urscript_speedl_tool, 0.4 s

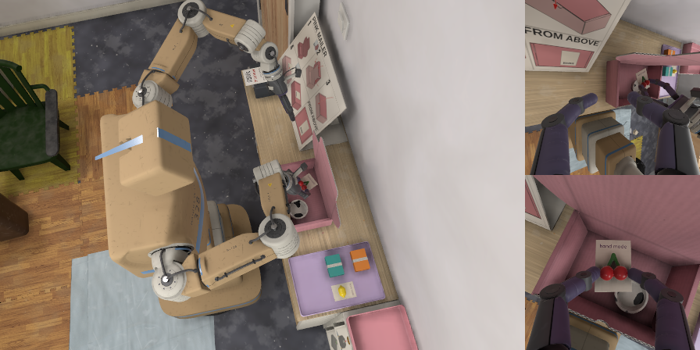R 68 1398 532, 41 87 26, 54 0 -84, 35, tips 0 -24 146, 0 28 147. L 31 1278 747, 33 83 -45, 24 -54 -81, 39, tips 0 28 146, 0 -28 147. Base. Camera 1506, -4 92 38, 100 5 0

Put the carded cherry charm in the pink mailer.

speedl(in_tool([0.030, -0.054, 0.024, 0.02, 0.01, -0.04]), a=5) # right
rq_move(214) # right
set_thumb([0.000, 0.000, 0.000]) # right
set_index([0.000, 0.000, 0.000]) # right
speedl(in_tool([0.001, 0.000, 0.000, 0.00, 0.00, 0.00]), a=5) # left
rq_move(176) # left
set_thumb([0.000, 0.000, 0.000]) # left
set_index([0.000, 0.000, 0.000]) # left
set_base([0.000, 0.000, 0.000])
